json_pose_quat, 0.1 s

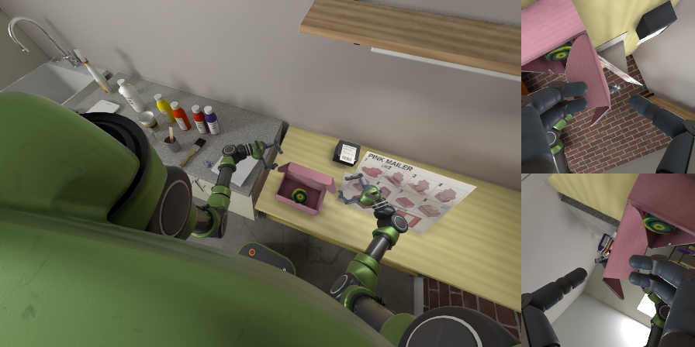R 549 -153 175, 19 93 -33, -85 -1 -53, 49, tips 0 -34 130, 12 32 131, -12 32 131. L 549 152 174, 19 -93 -32, 85 -1 52, 49, tips 0 34 130, 12 -32 131, -12 -32 131. Base. Camera 90 29 916, 42 21 -89, 45 -90 0
{"right": {"position": [0.549, -0.153, 0.175], "rotation": [0.537, -0.676, 0.454, 0.221], "gripper": 0.049, "thumb": [0.000, -0.034, 0.130], "index": [0.012, 0.032, 0.131], "middle": [-0.012, 0.032, 0.131]}, "left": {"position": [0.549, 0.152, 0.174], "rotation": [0.536, 0.675, 0.455, -0.225], "gripper": 0.049, "thumb": [0.000, 0.034, 0.130], "index": [0.012, -0.032, 0.131], "middle": [-0.012, -0.032, 0.131]}, "base": [0.000, 0.000, 0.000]}

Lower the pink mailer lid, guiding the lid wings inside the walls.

{"right": {"position": [0.546, -0.119, 0.176], "rotation": [0.506, -0.726, 0.406, 0.226], "index": [0.012, 0.033, 0.132], "middle": [-0.012, 0.032, 0.132]}, "left": {"position": [0.541, 0.120, 0.176], "rotation": [0.512, 0.717, 0.419, -0.218], "gripper": 0.050}}
